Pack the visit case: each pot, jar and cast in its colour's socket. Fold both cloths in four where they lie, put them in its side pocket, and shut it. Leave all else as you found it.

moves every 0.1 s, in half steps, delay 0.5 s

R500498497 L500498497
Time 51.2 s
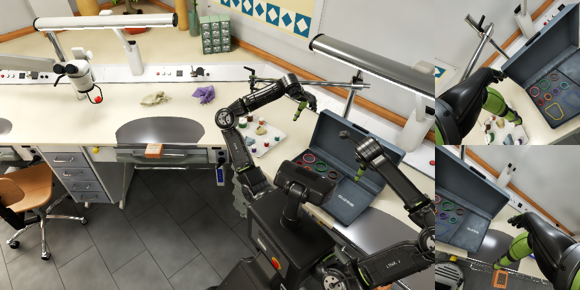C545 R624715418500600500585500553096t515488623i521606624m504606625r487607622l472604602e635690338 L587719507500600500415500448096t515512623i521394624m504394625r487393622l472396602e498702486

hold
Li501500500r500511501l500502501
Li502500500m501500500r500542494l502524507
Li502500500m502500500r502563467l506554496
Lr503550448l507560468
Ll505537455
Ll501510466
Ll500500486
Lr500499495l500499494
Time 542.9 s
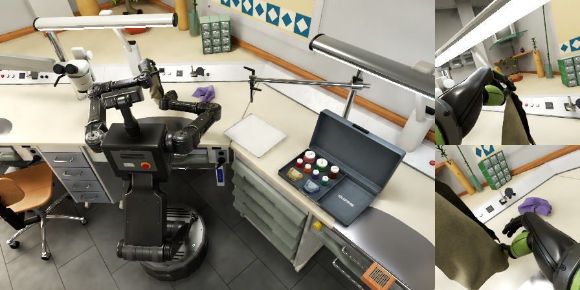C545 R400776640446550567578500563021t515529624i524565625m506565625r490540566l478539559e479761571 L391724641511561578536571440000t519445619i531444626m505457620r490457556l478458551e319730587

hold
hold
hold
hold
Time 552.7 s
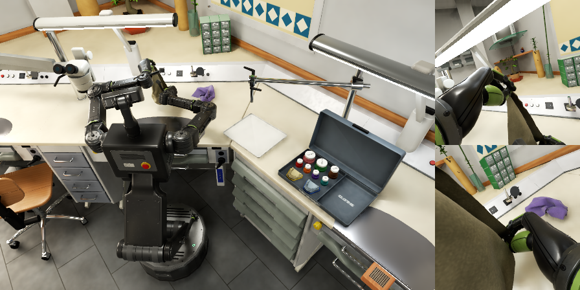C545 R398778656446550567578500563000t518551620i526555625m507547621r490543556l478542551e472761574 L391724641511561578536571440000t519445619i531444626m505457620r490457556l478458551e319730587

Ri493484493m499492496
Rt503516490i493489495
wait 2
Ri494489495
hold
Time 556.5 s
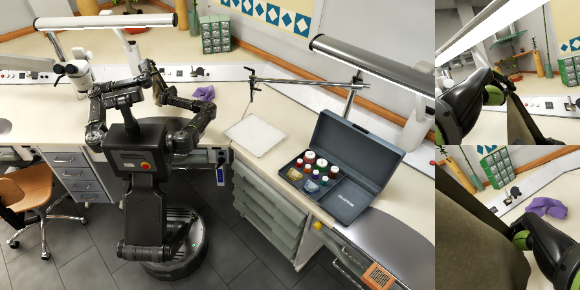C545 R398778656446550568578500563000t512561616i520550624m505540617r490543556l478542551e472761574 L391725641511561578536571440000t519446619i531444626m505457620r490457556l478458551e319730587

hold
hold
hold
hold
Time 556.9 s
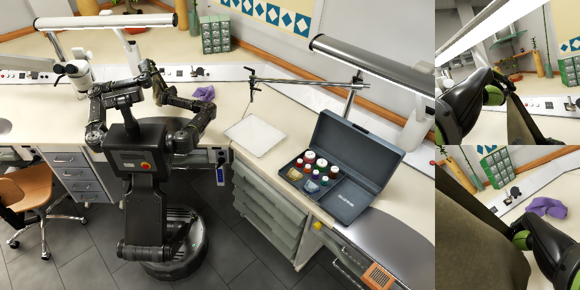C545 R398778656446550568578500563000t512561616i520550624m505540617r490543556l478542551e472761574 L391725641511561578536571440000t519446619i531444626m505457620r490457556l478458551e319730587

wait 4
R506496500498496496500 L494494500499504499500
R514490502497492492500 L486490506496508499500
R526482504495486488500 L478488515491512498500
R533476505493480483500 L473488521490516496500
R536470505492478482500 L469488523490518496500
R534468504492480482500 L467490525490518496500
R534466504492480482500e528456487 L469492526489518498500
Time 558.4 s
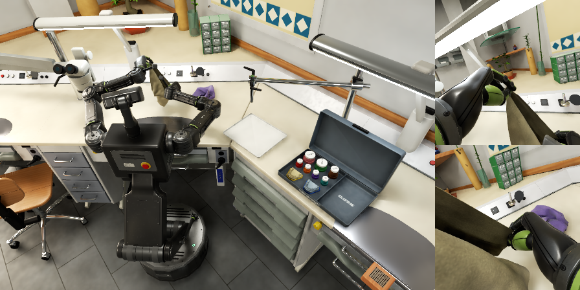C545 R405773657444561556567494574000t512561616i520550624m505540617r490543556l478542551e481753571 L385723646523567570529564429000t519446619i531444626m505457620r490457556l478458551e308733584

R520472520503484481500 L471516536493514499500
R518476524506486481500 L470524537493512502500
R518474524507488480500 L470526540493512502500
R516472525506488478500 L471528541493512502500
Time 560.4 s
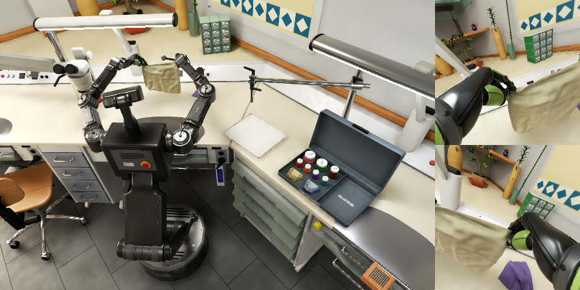C545 R419745676473588538507463593000t513562616i520551624m505540618r490543556l478542551e473730572 L366744680546582533492541409000t518446619i531444626m505457620r490457556l478458551e301743584

hold
hold
hold
hold
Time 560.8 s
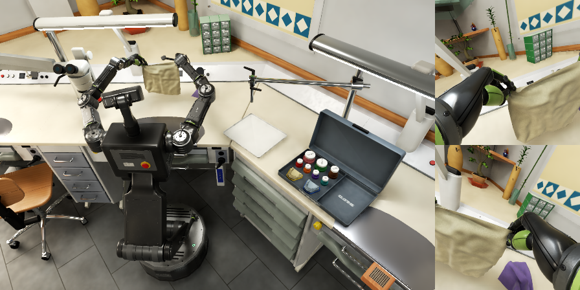C545 R419745676473588538508463592000t513562616i520551624m505540618r490543556l478542551e473730572 L366744681546582533492541409000t518446619i531444626m505457620r490457556l478458551e301743584

hold
hold
hold
hold
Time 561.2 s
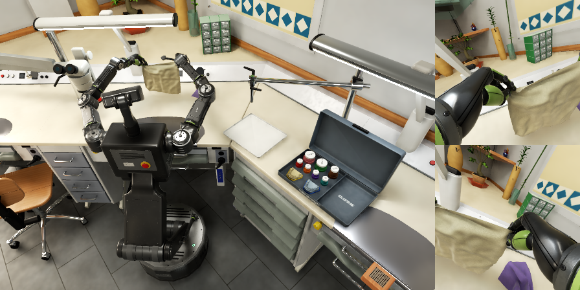C545 R419745676473588538508463592000t513562616i520551624m505540618r490543556l478542551e473730572 L366744681546582533492541409000t518446619i531444626m505457620r490457556l478458551e301743584

hold
hold
hold
hold
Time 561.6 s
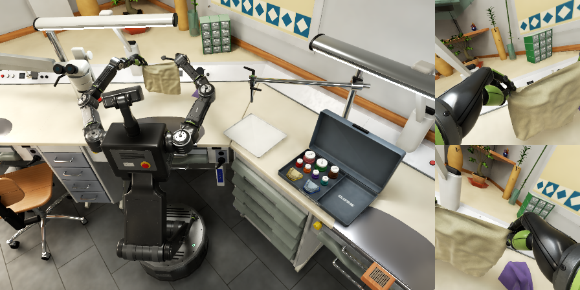C545 R419745676473588538508463592000t513562616i520551624m505540618r490543556l478542551e473730572 L366744681546582533492541409000t518446619i531444626m505457620r490457556l478458551e301743584

hold
hold
hold
hold
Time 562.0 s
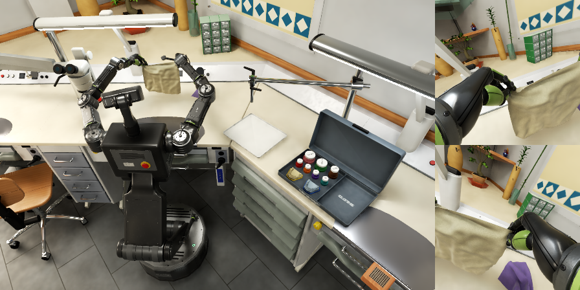C545 R419745676473588538508463592000t513562616i520551624m505540618r490543556l478542551e473730572 L366744681546582533492541409000t518446619i531444626m505457620r490457556l478458551e301743584

hold
hold
hold
hold
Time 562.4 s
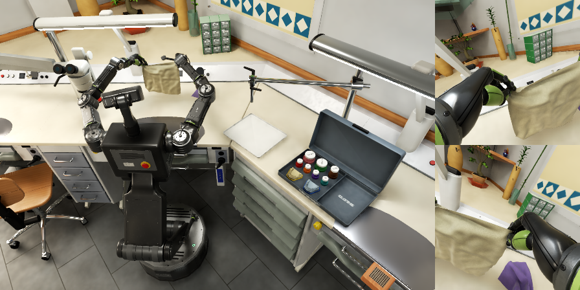C545 R419745676473588538508463592000t513562616i520551624m505540618r490543556l478542551e473730572 L366744681546582533492541409000t518446619i531444626m505457620r490457556l478458551e301743584

hold
R504502498 L499508499
R503510500 L500514500
R500518500 L501524501
R498524496 L503530497
R498522485 L501528484
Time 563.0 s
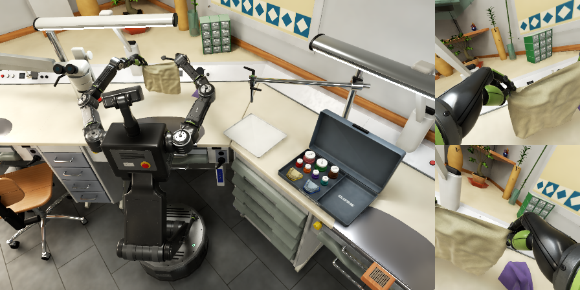C545 R419745676473588538508463592000t513562616i520551624m505540618r490543556l478542551e473730572 L366744681546582533492541409000t518446619i531444626m505457620r490457556l478458551e301743584

R498520472 L498522472
R498516466 L498520466
R499516465 L498518466
R498516466 L498520466
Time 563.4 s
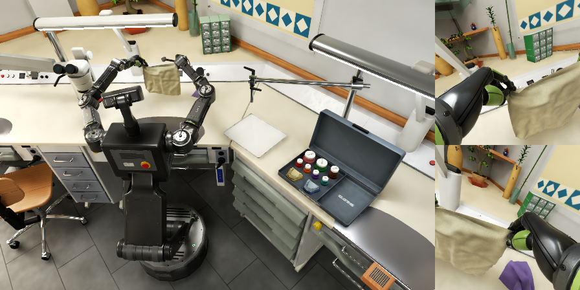C545 R419749676473588538508463592000t513562616i520551624m505540618r490543556l478542551e473732573 L367748681546582533492541409000t518446619i531444626m505457620r490457556l478458551e301745584

R498520466 L498522466
R498524463 L497526465
R498528460 L496530462
R498532460e522510487 L496532459e471512482
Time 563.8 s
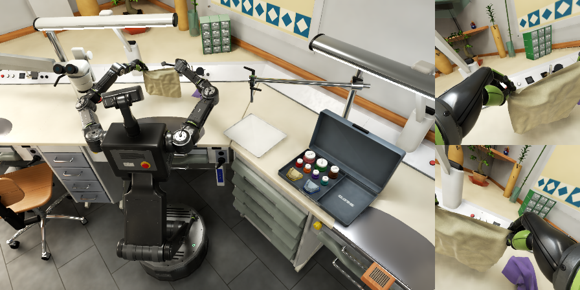C545 R418753670473588538508462592000t513562616i520551624m505540618r490543556l478542551e478734570 L366752675546582533492541409000t518446619i531444626m505457620r490457556l478458551e295749581

R498532460 L496534459500500503500
R496532459 L496534459
R498532458 L498534460
R499534459 L498534460
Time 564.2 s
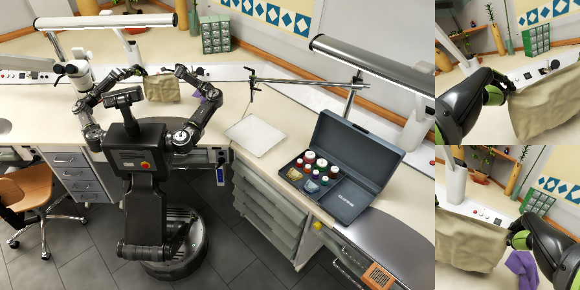C545 R417759663473588538508462592000t513562616i520551624m505540618r490543556l478542551e484736568 L365758668546582533492541409000t518446619i531444626m505457620r490457556l478458551e289752577

R498534460 L498534460
R498534460 L496534459
R496534459 L496534459
R498532458e515514489 L496534459
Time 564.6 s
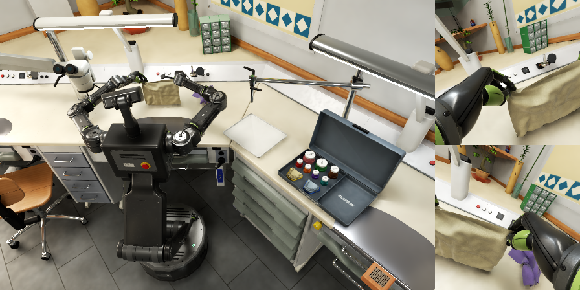C545 R417766655473588538508462592000t513562616i520551624m505540618r490543556l478542551e489739565 L365766659545583533492541409000t518446619i531444626m505457620r490457556l478458551e284756573

R499532459e516512488 L498534460
R498532460 L498532460
R498534460 L496532462
R496530462 L496530462
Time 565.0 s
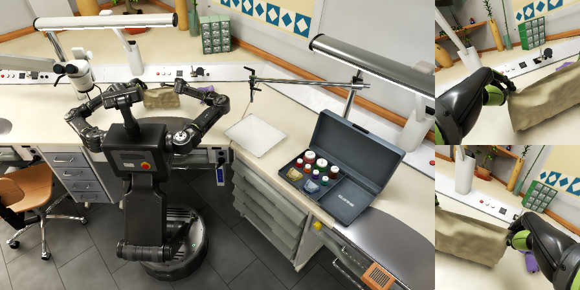C545 R416774647473588538508462592000t513562616i520551624m505540618r490543556l478542551e492744563 L364774651546583533492541409000t518446619i531444626m505457620r490457556l478458551e279760568

R496528462 L496528462
R499526462 L498526463
R499526462 L498526463
R496526462e505510494 L496528462
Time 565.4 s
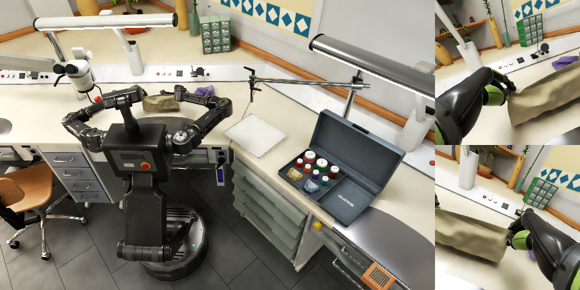C545 R415782638473588538508462592000t513562616i520551624m505540618r490543556l478542551e495747561 L363781643546583533492541409000t518446619i531444626m505457620r490457556l478458551e275763563

R496526462 L496528462
R498524463 L498526463
R498526463 L498526463e488502481
R498526463 L498526463
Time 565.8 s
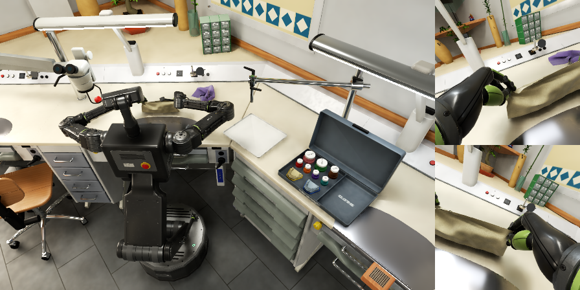C545 R415788630473588538508462592000t513562616i520551624m505540618r490543556l478542551e497752559 L363787635546583533492541409000t518446619i531444626m505457620r490457556l478458551e272766559

R498524463 L498524463
R498522463 L497520465
R498516466 L497514468501500501500
R500508476 L497510476
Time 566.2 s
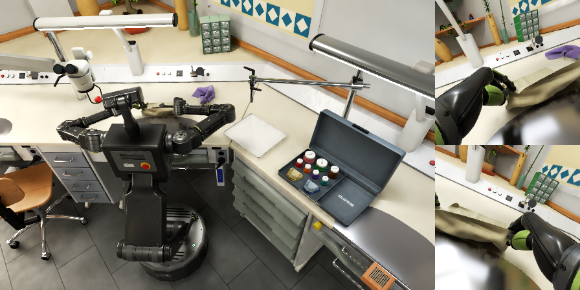C545 R414794623473588538508462592000t513562616i520551624m505540618r490543556l478542551e498755557 L362794627546583533492541409000t518446619i531444626m505457620r490457556l478458551e269768554

R501504484 L499506486
L501502493
hold
hold
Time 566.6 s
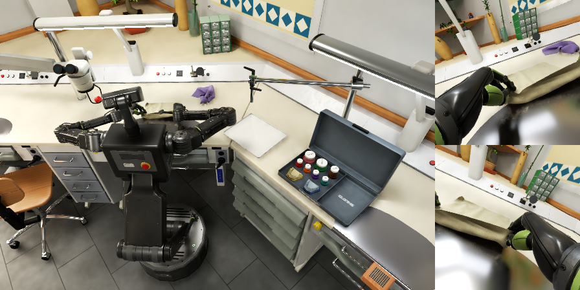C545 R413799615473588538508462592000t513562616i520551624m505540618r490543556l478542551e499759556 L361798620546583533492541409000t518446619i531444626m505457620r490457556l478458551e267770550

hold
R501490501499500501500 L500490500497500500500
R502482504496500502500 L500480503494500500500
R503472511493500499500 L502470507492500500500
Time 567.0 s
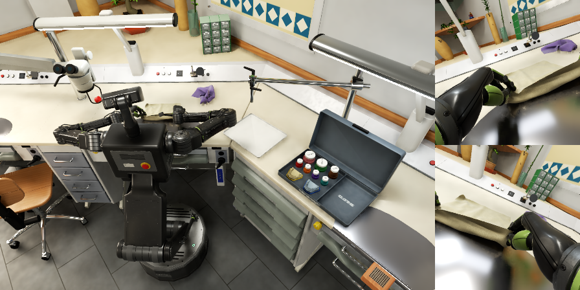C545 R413800614473588538508463592000t513562616i520551624m505540618r490543556l478542551e500759555 L361799618546583533492541409000t518446619i531444626m505457620r490457556l478458551e266770549

R505464515490500499500e500460506 L503464511490500502500
R504458517490500502500 L503460511490500502500
R504458517489500503500 L503458511489500501500
R504462522486498501500 L502460518486500501500
R506466527484498499500 L503464524483500501500
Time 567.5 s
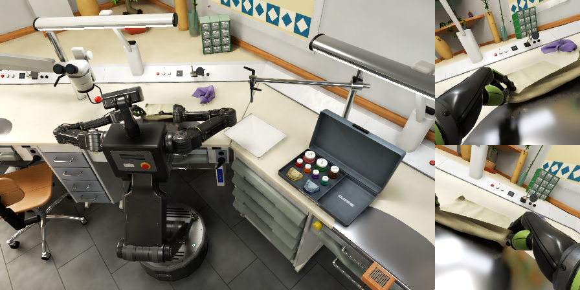C545 R413798615472589536509465593000t513562616i520551624m505540618r490543556l478542551e499757556 L361797619546584531492538408000t518446619i531444626m505457620r490457556l478458551e267768550

R506466529485500502500 L504466528483500501500m500507496
R504468528485500502500 L504468528482500502500
R505476531483500501500 L503476530480500501500
R506486532482500502500 L505486531480500501500e523478531
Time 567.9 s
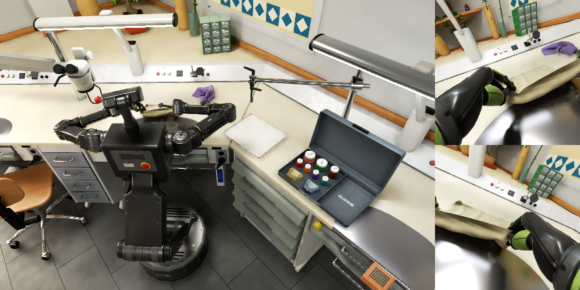C545 R414790618471592528509473596000t513562616i520551624m505540618r490543556l478542551e499749557 L362789622545586524492530405000t518446619i531444626m505457620r490457556l478458551e269764555

R505500534482500502500 L503500535480500501500t501479487i489519492e526486531
R505510537482500502500 L504510538479500503500
R505516537482500502500 L505518537479500503500
R505518537482502502500 L505518534480500501500
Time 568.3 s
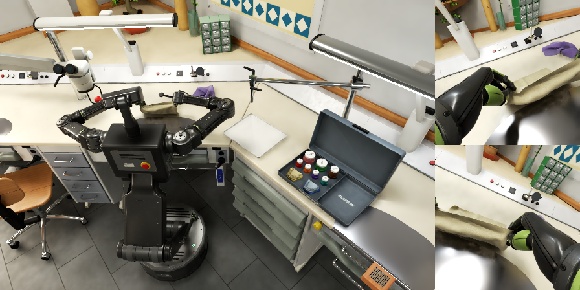C545 R414783625471594517508485599000t513562615i520552624m505540618r490543556l478542551e496744559 L362783628543589512491517402000t519446619i531444626m505457621r490457556l478458551e273760562

R505520531486500501500 L503518530483500501500m500508495
R504522528489500501500e477504517 L500520527487498502500
R504524525489500501500 L501522525490498502500
R504524525489500501500 L503524524489498501500
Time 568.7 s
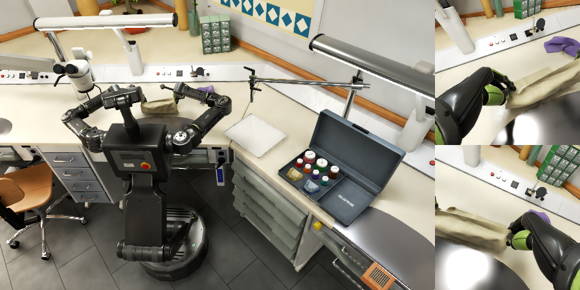C545 R415784632469595503508500600000t513562615i520552624m505540618r490543556l478542551e492743563 L363784635542591497491501400000t519445620i531444626m505457621r490457556l478458551e280758569

R504524525489500501500 L501524525489498501500
R504522525489500501500 L501524525490498502500
R504516517492498500500 L502518518493500502500
R505510510496500502500 L502510510494500500500
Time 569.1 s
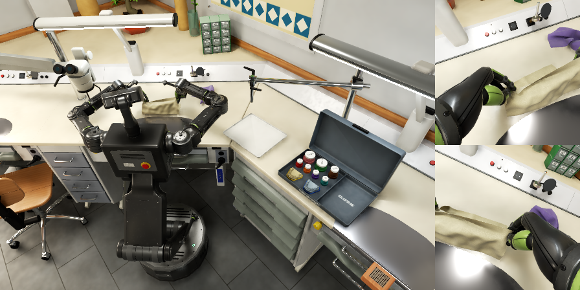C545 R416789639468595492508511599000t513562615i520552624m505540618r490543556l478542551e487745567 L364789642541590486492489401000t518445620i531444626m505457621r490457556l478458551e286759574

R503502503
R501498499500500500500
hold
hold
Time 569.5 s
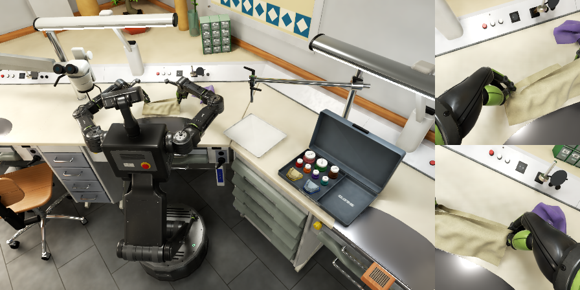C545 R416795645468593484507519598000t513562615i520552624m505540618r490543556l478542551e482747570 L364794648541589479493481402000t518445620i531444626m505457621r490457556l478458551e291760577

R501494496 L500494494503498500500
R501490493501500501500 L501490487504498501500
R501484490504498501500 L500484476506498500500
R501480487506496500500 L500478470508496500500
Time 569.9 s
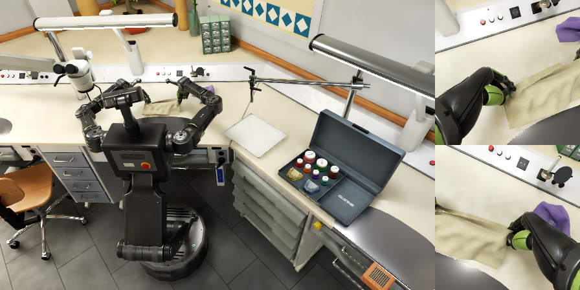C545 R416796645468593483506521598000t513562615i520552624m505540618r490543556l478542551e481748571 L364795648541588478493479403000t518445620i531445626m505457621r490457556l478458551e292760578

R501478484506496500500 L500476470508496500500
R501478484506496500500 L500478470507496501500
R499480486 L501478469507496501500
R499480486504496501500 L501480469508496500500
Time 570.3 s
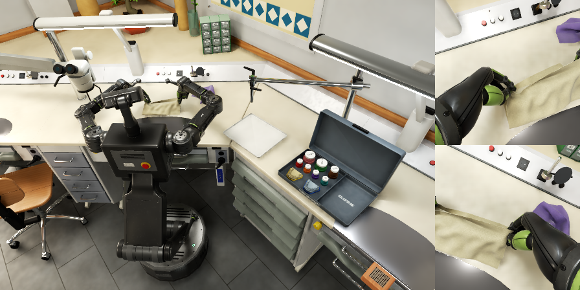C545 R416795645468593483506520598000t513562615i520552624m505540618r490543556l478542551e482747570 L364794647541589480494481402000t518445620i531445626m505457621r490457556l478458551e289760576

R500484482506496500500 L501486469508496500500e481492486
R500486479507496498500 L502494467507498501500
R502490477507496501500 L502498467508498500500
R502492477507496501500 L501502466508498500500
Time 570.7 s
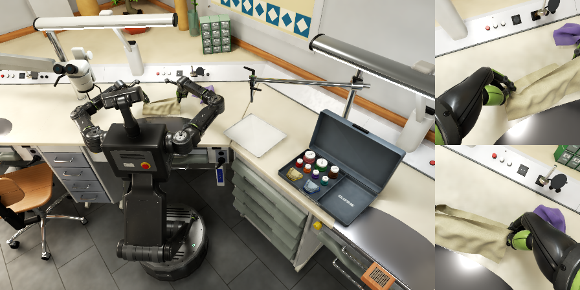C545 R416791642469594486503515599000t513562615i520552624m505540618r490543556l478542551e485746568 L364790641542590487497487401000t518445620i531444626m505457621r490457556l478458551e285759573

R500492479507498501500e518494486 L500500467508498500500
R499490480507498501500 L501502472507498501500
R501496493503496500500 L501502487501498501500
R502500507 L500502506497498500500
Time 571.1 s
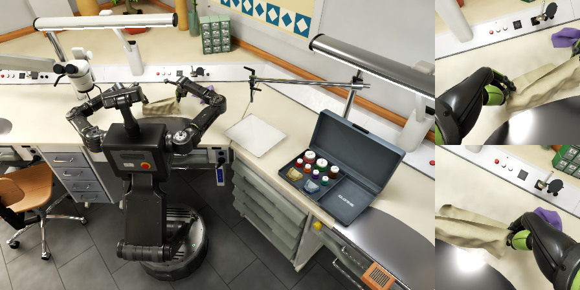C545 R416788639469595490501511599000t513562615i520552624m505540618r490543556l478542551e488745566 L364788635542590493499493400000t518445620i531445626m505457621r490457556l478458551e280758570

R501504517494498500500 L500502521493498499500
R501506523493498499500 L500502527490498499500
R501508523493498499500 L499500528489498501500
R501508520494498500500 L500502527489498501500
